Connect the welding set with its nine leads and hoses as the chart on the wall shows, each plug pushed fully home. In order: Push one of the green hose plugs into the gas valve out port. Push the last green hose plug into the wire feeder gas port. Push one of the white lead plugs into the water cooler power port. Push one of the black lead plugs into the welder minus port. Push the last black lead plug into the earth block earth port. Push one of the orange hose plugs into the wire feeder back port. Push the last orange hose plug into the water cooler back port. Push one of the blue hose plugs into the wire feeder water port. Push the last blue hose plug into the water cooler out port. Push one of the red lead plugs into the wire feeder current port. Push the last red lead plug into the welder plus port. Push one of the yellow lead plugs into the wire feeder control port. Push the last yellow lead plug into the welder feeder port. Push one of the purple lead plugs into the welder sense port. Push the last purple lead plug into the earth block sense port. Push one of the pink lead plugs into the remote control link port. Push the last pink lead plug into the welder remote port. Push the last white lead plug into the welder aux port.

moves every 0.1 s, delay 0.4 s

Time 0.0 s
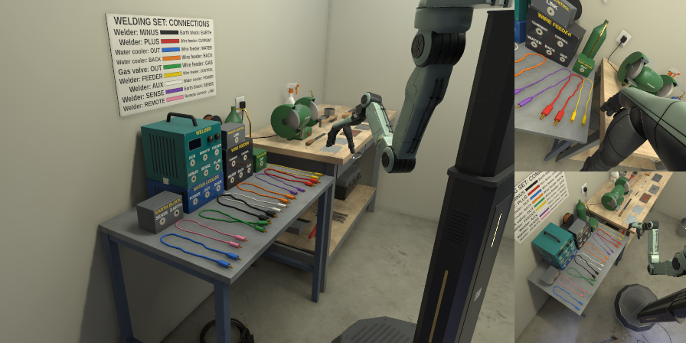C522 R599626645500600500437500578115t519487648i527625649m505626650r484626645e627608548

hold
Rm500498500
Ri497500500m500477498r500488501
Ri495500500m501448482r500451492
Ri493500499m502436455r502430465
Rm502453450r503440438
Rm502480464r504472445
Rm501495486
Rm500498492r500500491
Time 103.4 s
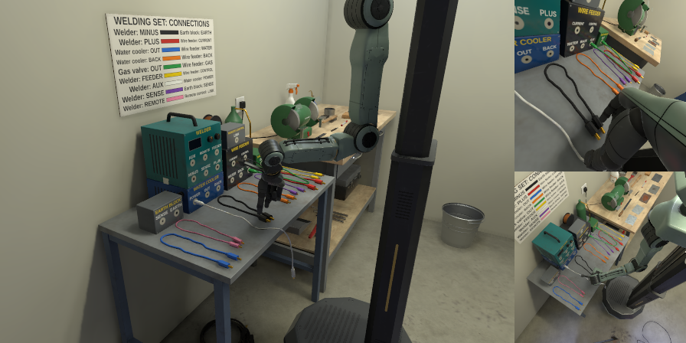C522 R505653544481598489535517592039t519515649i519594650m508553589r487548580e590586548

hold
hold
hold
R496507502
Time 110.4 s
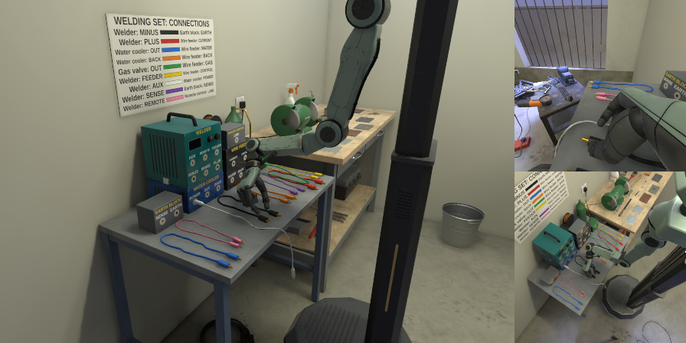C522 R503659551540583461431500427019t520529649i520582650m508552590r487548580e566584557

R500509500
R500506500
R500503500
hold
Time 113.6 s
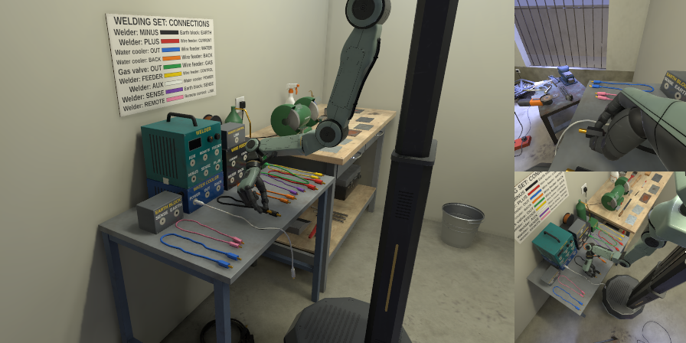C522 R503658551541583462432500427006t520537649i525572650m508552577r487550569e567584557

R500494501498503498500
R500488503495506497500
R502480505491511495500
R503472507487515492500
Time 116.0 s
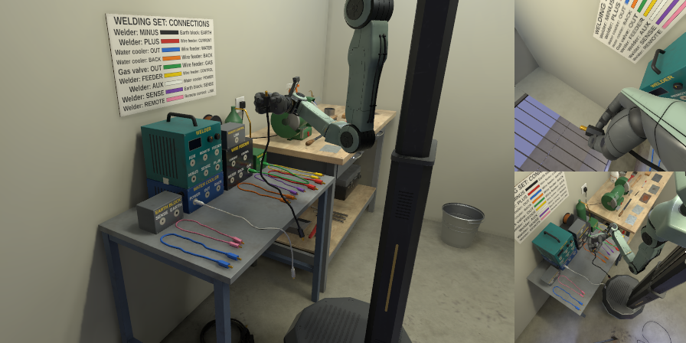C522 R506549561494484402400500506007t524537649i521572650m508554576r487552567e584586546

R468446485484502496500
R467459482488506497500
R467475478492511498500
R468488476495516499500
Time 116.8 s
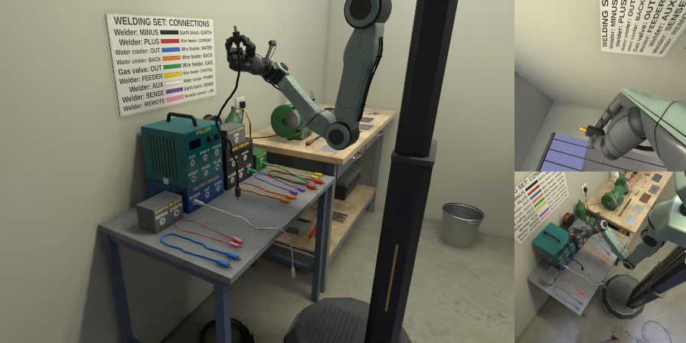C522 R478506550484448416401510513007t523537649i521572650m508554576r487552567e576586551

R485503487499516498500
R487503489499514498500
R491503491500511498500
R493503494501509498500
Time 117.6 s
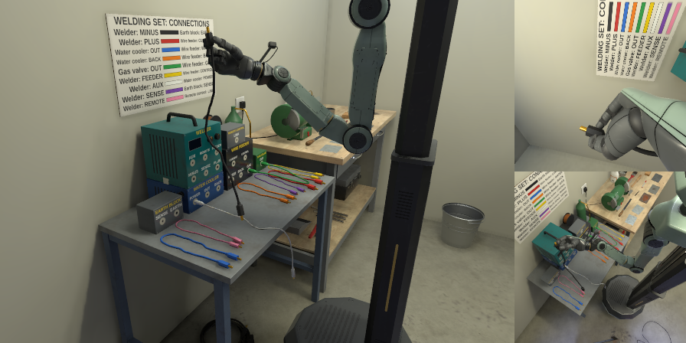C522 R462508539447449433418513555007t523537649i521572650m508554576r487552567e586586545

R493504495500508498500
R494505497501508496500
R494507498501508495500
R494507499500508495500
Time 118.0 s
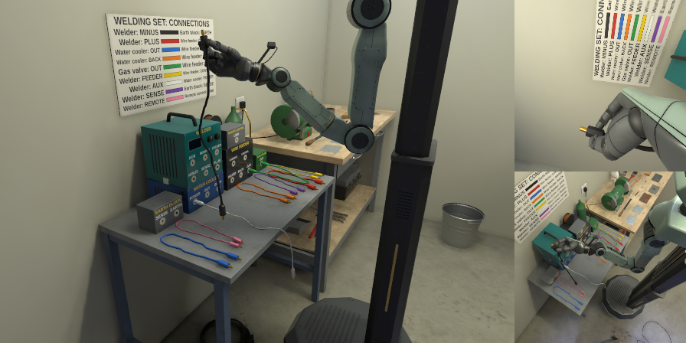C522 R458510538438451439425516564007t522537649i521572650m508554576r487552567e586586546

R494508499500508495500
R494507499500508495500
R493508499500508494500t507540482
R493512500499511492500
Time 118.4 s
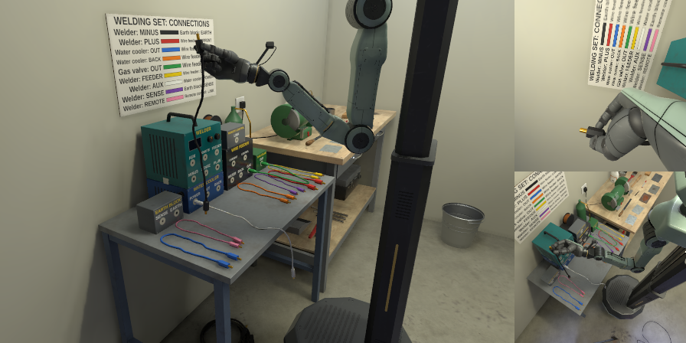C522 R455513537428456447434520573006t520538648i522572650m508554576r487552567e586586546

R493516502498514490500
R493517503498515489500
R493521505497517486500
R494528508496520484500
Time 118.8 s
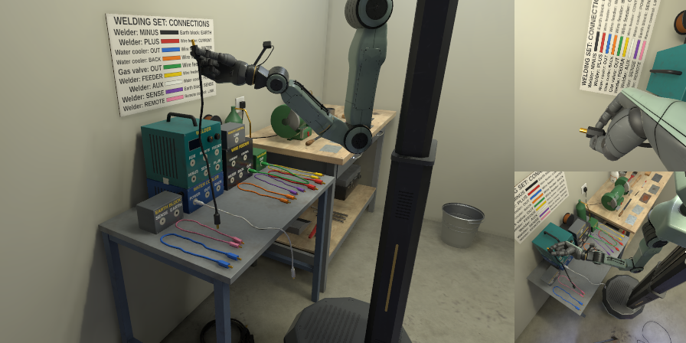C522 R452518537417463458447526581006t521538648i522572650m508554576r487552567e583586546

R497535509498518483500
R499542510500514482500
R500550510502510482500
R501557509504506481500
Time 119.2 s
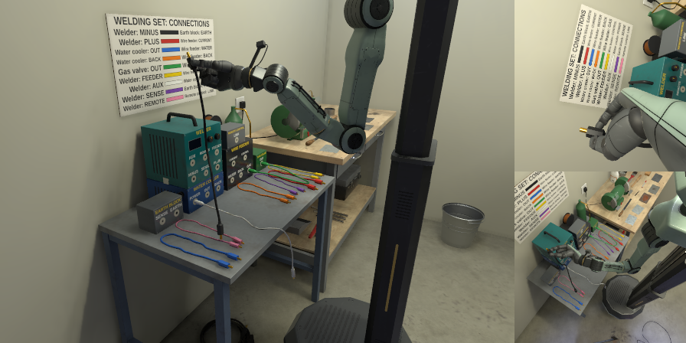C522 R449529541404479484476539589006t521538649i522572650m508554576r487552567e575586543

R503561509505504481500
R504562509506505481500
R506563509508508481500
R508562508509510481500
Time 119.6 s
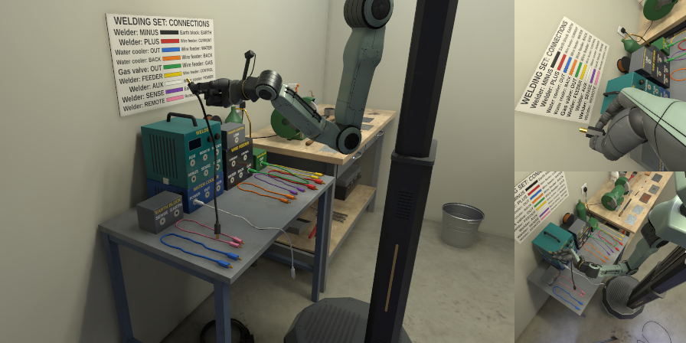C522 R449551546400505499502539592006t521538649i522572650m508554576r487552567e574585542

R509560507508510480500
R509559508506511479500
R508558508502512478500
R507556508498512477500
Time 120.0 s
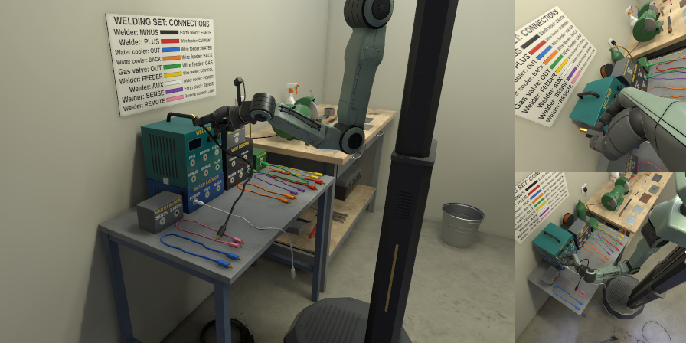C522 R452580550406532512521526594006t521538649i522572650m508554576r487552567e576586542

R506554508494512476500
R504552509491512476500
R499545511491510479500
R492536513492508483500
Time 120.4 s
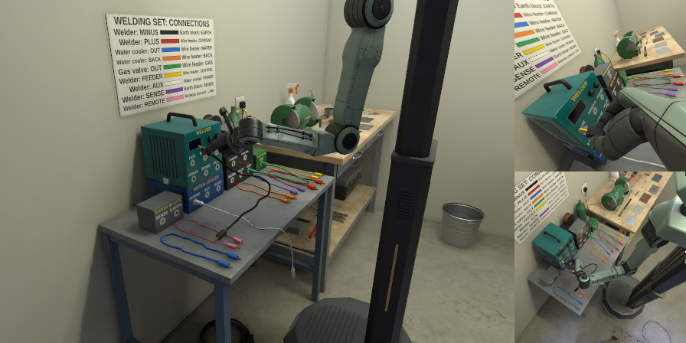C522 R456607555424559529543512589006t521538649i522572650m508554576r487552567e568585540

R485526514494505489500t508540482
R480517514497503495500
R481509512498501498500
R484504510499500499500
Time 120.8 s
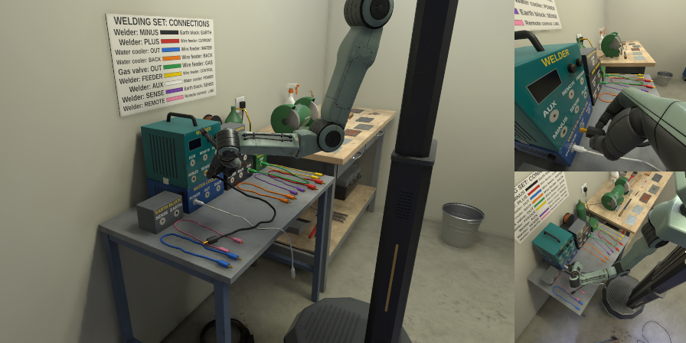C522 R457629559450582529559507580006t521538649i522572650m508554576r487552567e553581537

R489502507
R494500503
R498499501
hold
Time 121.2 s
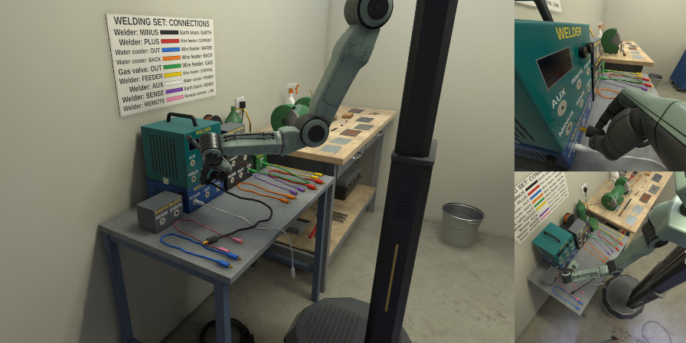C522 R449634565455585528562507578007t522537649i522572650m508554576r487552567e543577538

hold
hold
hold
R500500501500498500500
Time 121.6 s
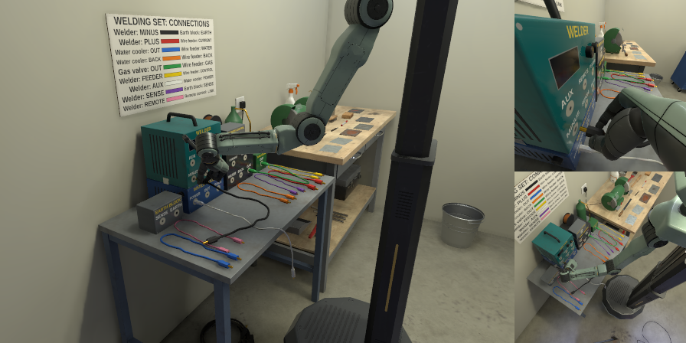C522 R448634566455585528562507578007t523537649i522572650m508554576r487552567e541576538

R500500502500495500500
R499500503499494499500
R498500503499494499500
R497500502500496500500
R497501502
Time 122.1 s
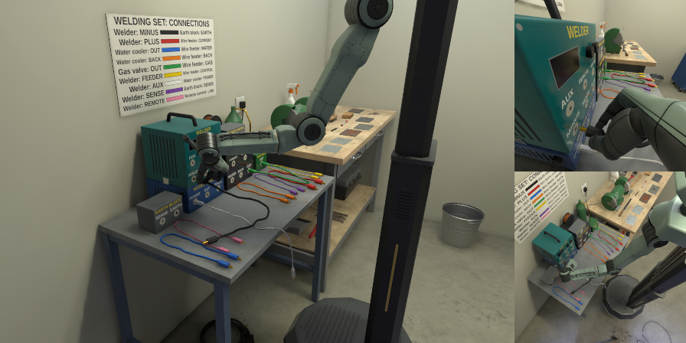C522 R447634566455585527560507580007t523537649i522572650m508554576r487552567e543577539

hold
hold
hold
hold
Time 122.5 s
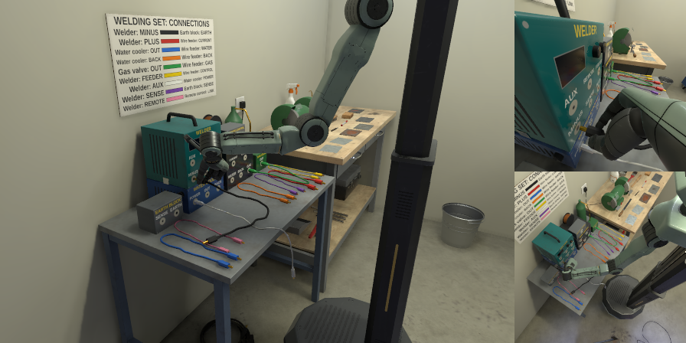C522 R446635567453585523554507584007t523537649i522572650m508554576r487552567e544578539

hold
Rt504540482i508460479
hold
hold
R500499500
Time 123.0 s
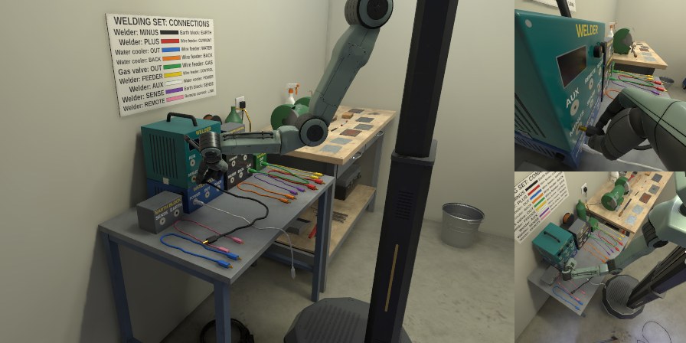C522 R446635568453585523554507584007t524537649i522572650m508554576r487552567e544578539

hold
hold
R501500500500498500500
R501500499500496500500
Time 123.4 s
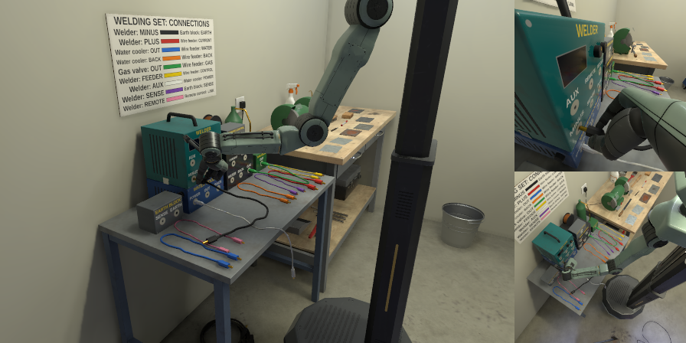C522 R446635568453585523554507584007t523537649i521572650m508554576r487552567e544578539

R501500500500497500500
R500499501500498501500
hold
hold
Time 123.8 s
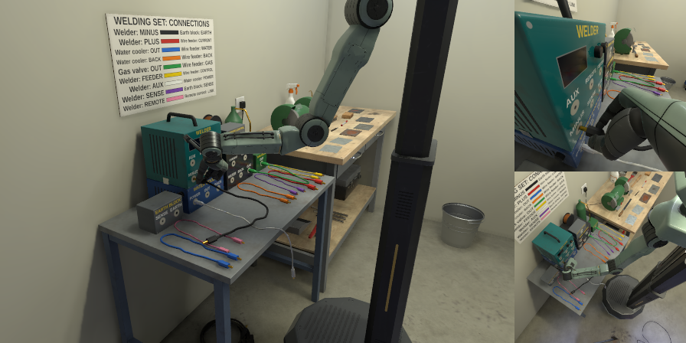C522 R446635567453585522551507586007t523537649i521572650m508554576r487552567e545578540

hold
hold
hold
hold
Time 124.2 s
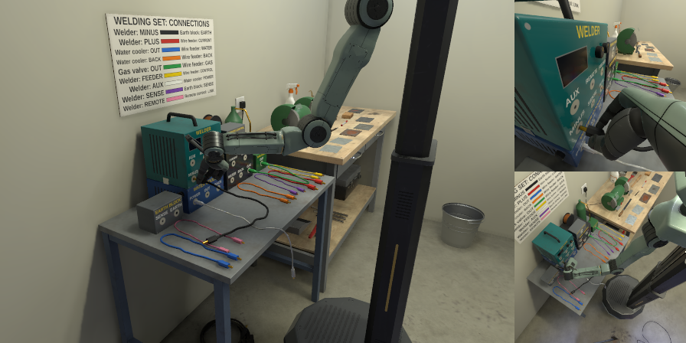C522 R446635568452585521550507586007t523537649i521572650m508554576r487552567e547579540

hold
Rt503540482
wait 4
R499500500
R497500501
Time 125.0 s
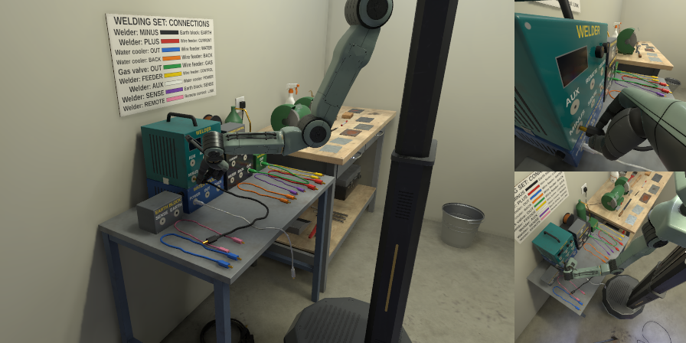C522 R446635568452585521550507586007t523537649i521572650m508554576r487552567e547579540

R496500502500499499500
R496500502
R497499502
hold
R499500500
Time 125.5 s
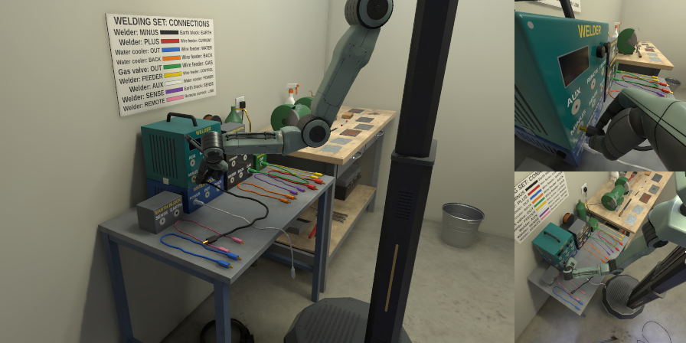C522 R445635568452585521549507587007t523537649i521572650m508554576r487552567e546578540

hold
R499500500
hold
hold
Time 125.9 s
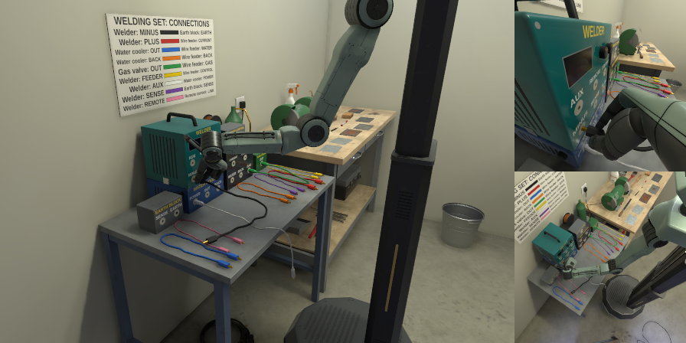C522 R445635568452585521549507587007t523537649i521572650m508554576r487552567e545578540

hold
R498500500500501500500
R496500501
R493499503
R490499504
R489499503
R489498502
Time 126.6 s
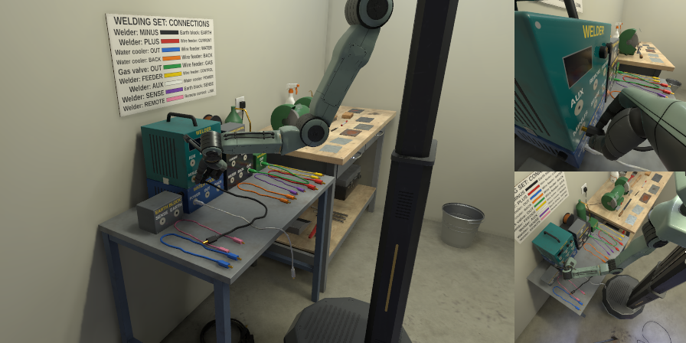C522 R444635568452585521550507586007t523537649i521572650m508554576r487552567e544578540

R488498502500499501500
R488498500
R489499499t504539483i509459478
R490498499t503540481i508460479
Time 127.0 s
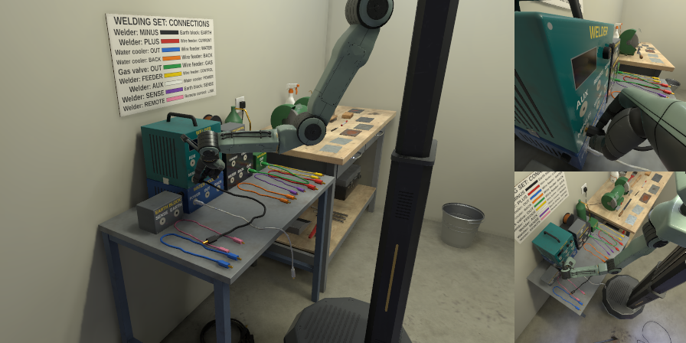C522 R442634570453586521550506586006t522538648i521572650m508554576r487552567e541576540

R490498500
R491499501
R492499503
R493500504
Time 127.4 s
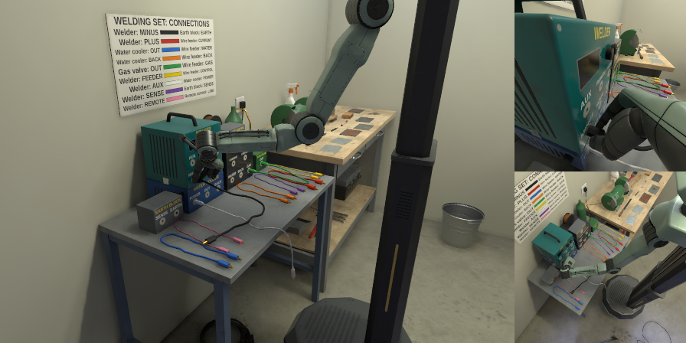C522 R441634570453586521550506586006t521538648i521573650m508554576r487552567e540576540

R495500503
R497500502
R499500500
hold
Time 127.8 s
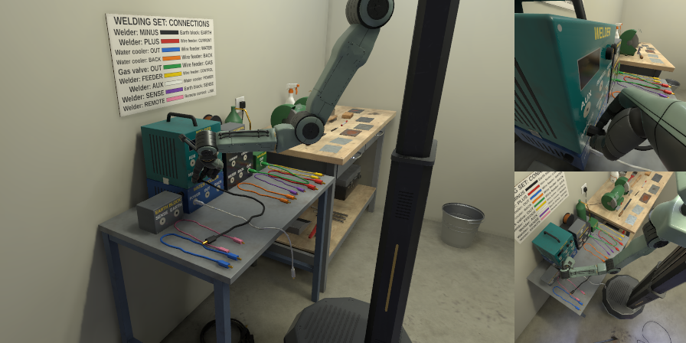C522 R441634570453586521550506586006t521539648i521573650m508554576r487552567e540576540

hold
hold
hold
hold
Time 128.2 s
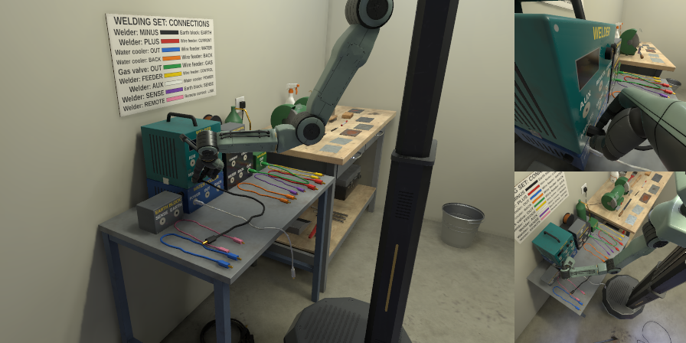C522 R442634570452585521550507586006t521538648i521573650m508554576r487552567e542577540

R499500500
R500500500
R501500500
R501500499
R501500499
hold
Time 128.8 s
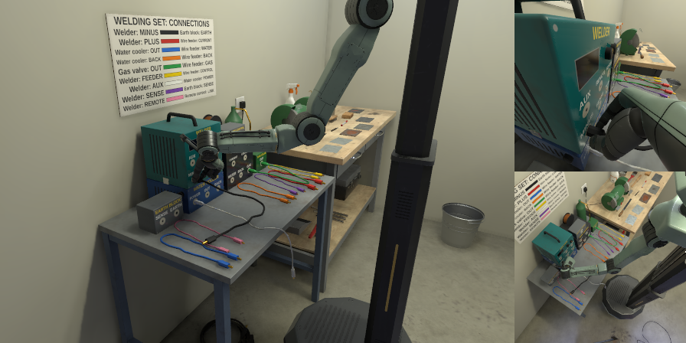C522 R442634570452585521550507586006t522538648i521573650m508554576r487552567e542577540

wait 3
Rt500521493i503478492
Rt499500500i500499500
Rt500499500i500501500
hold
Rt500500499i500500499
Ri500500499
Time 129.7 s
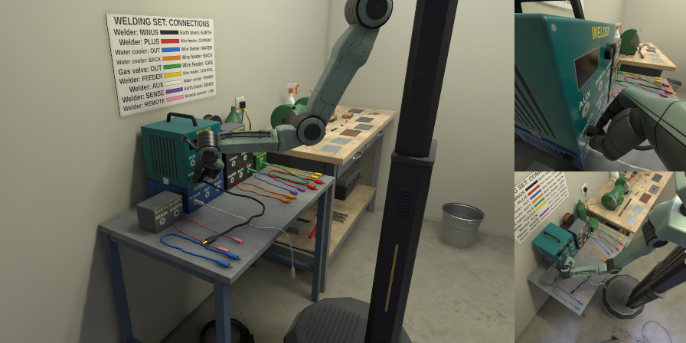C522 R442634570452585521550507587008t522537649i521573650m508554576r487552567e542577540

Rt500496500i500504500m500500501r500500501
Rt498492500i499508500m500501504r500498505
Rt498494501m500498508r500499506
Ri499503500m500498510r500499506
Rt499500500m499499505r500499506
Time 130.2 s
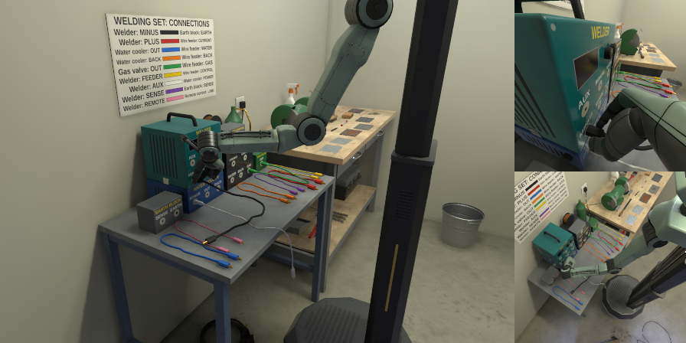C522 R442634570452585521549507587011t522536648i521576650m508554576r487552567e542577540

Rt499501500m499501504r500498505
R501498500m500500503r500498504
R503496499m500500503r500499503
R506491496m500500502
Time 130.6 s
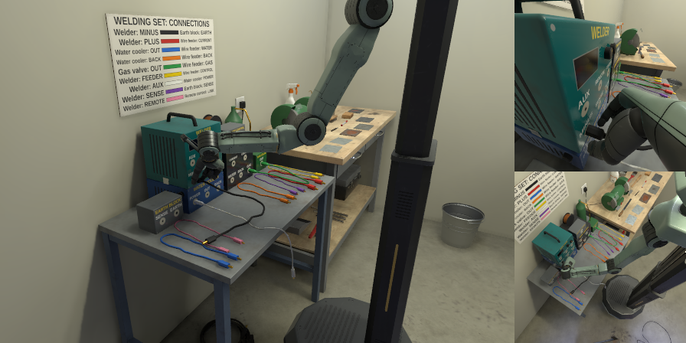C522 R442634570452585521549507587020t520529649i520583650m508552585r487550574e542577540

R509483491m500500502
R513476485
R515469478
R517469472500497500500
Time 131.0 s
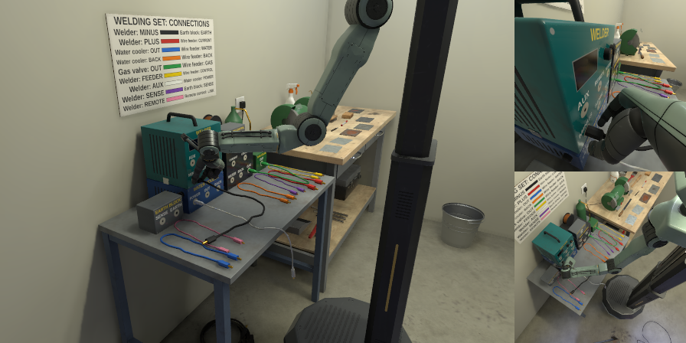C522 R443633569452585521549507587019t520530649i520583650m508553588r487548579e544578540

R520475467501492500500
R524485464501486500500
R529497462501480500500
R529506462501475501500
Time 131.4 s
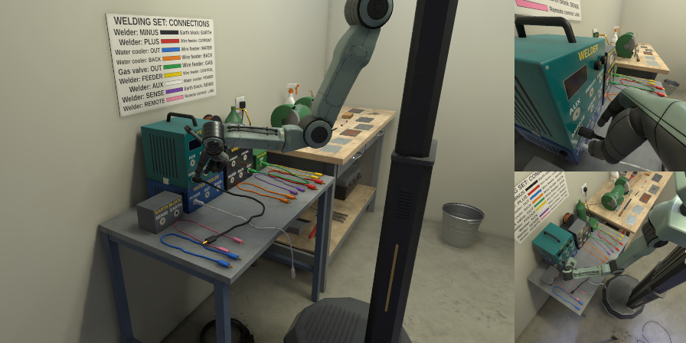C522 R448621561451585520549507587019t520530649i520583650m508552589r487548580e550580538

R525509463501471501500
R516505463501470501500
R505499462501469501500
R496494465501471501500
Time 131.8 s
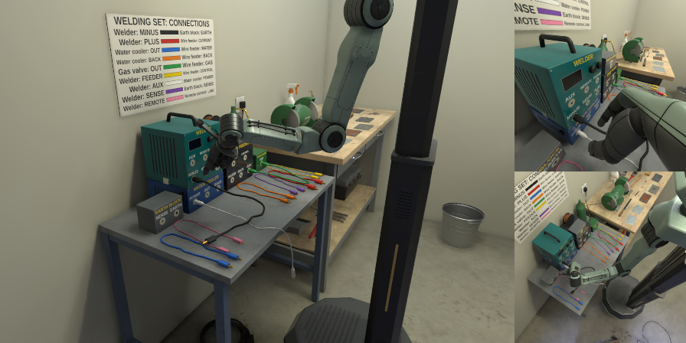C522 R459617544448585509526506596019t520530649i520583650m508552590r487548580e567584539

R489491469500475501500
R488491476500480501500
R491493484500486501500
R495495491500492501500
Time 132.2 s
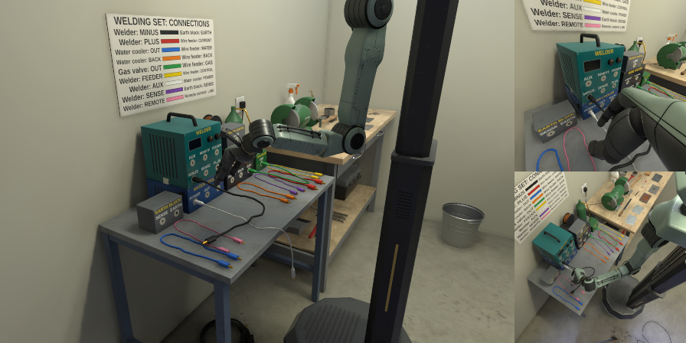C522 R464618527448584488482503598019t520530649i520583650m508552590r487548580e579586543

R498498496
hold
hold
hold
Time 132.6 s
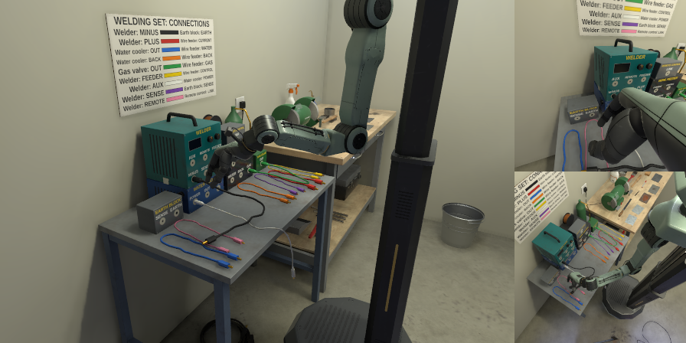C522 R459614517452584475457502590019t520530649i520583650m508552590r487548580e579586543

hold
R500502500
R500507500e501507501
R500514500e501516501
R500521501e501521501
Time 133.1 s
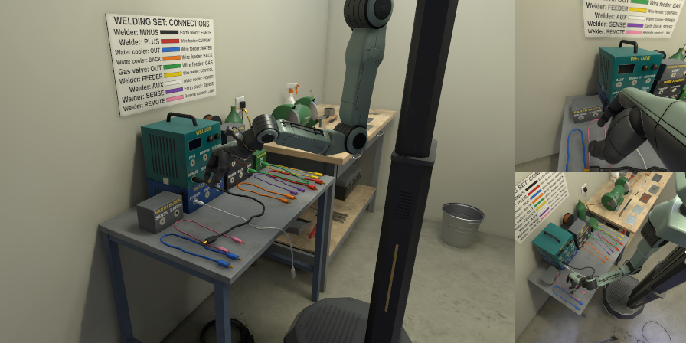C522 R459614517452584474456502590019t520530649i520583650m508552590r487548580e579586543

R500526500e502521501
R500525500e502520501
R500521500e501520501
R500518500e500520500
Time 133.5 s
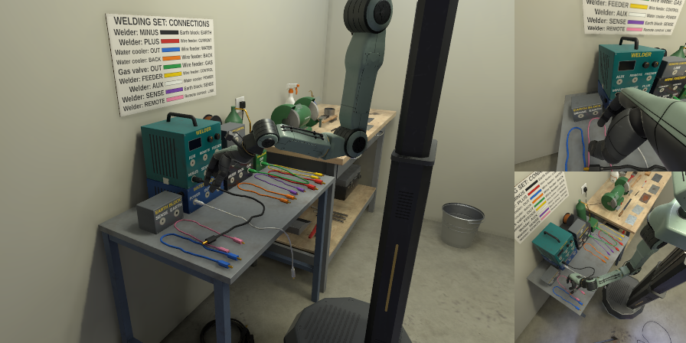C522 R459620517452584474456502590019t520530649i520583650m508552590r487548580e579591543

R500519500e500520500
R500520500e501520500
R500519500e500520500
R500519500e500520500
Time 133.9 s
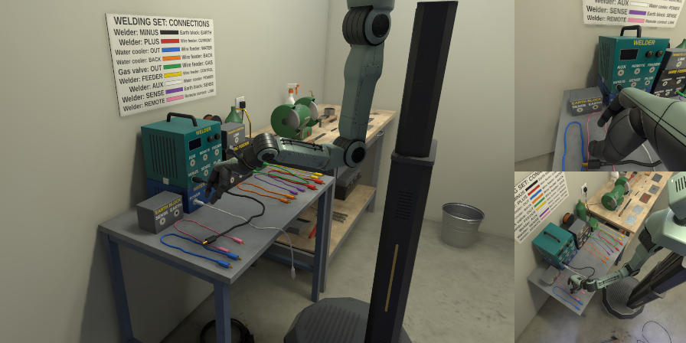C522 R459630517452584474456502590019t520530649i520583650m508552590r487548580e579600543

R500516500e500520500
R500511500e499518500
hold
R500500500
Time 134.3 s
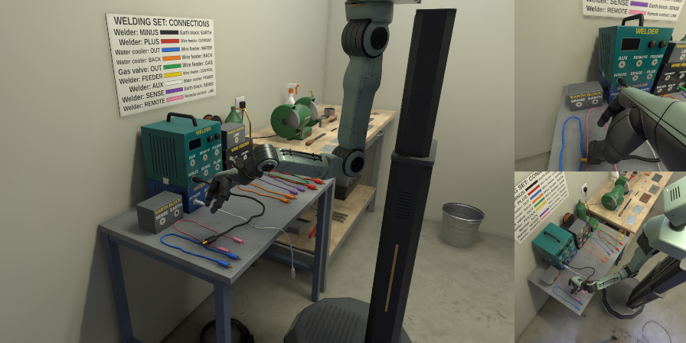C522 R459639517452584474456502590019t520530649i520583650m508552590r487548580e579609543

hold
hold
hold
R500503500500497500500t500499500i500501500
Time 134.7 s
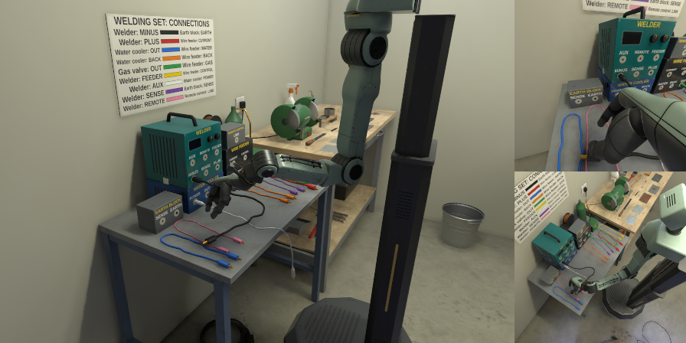C522 R459641517452584474456502590019t520530649i520583650m508552590r487548580e579614543

R501507500500493500500
R501511501500489501500
R501515501500485501500
R502520501499481501500
R501522500499478501500
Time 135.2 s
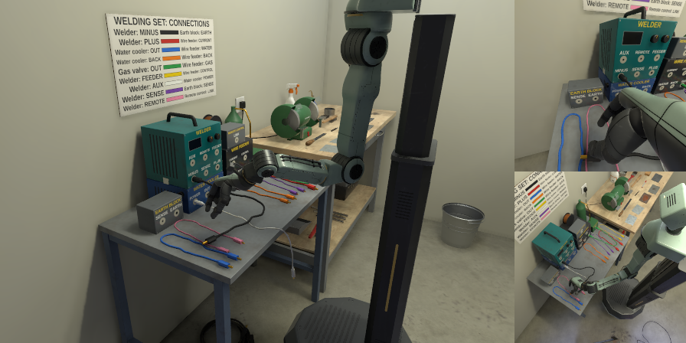C522 R459642517453584473453502588019t520530649i520583650m508552590r487548580e580614544

R501521500500480502500
R501517501500483502500
R501512501500488501500
R501508500500492501500
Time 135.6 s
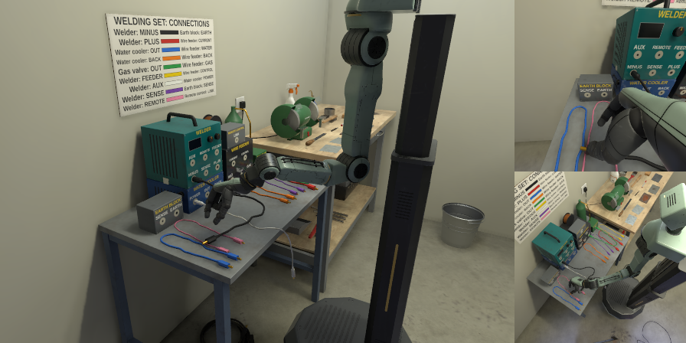C522 R460650516461584462432502574020t520529649i520584650m508553590r487548580e587614547

hold
R500501500
hold
hold
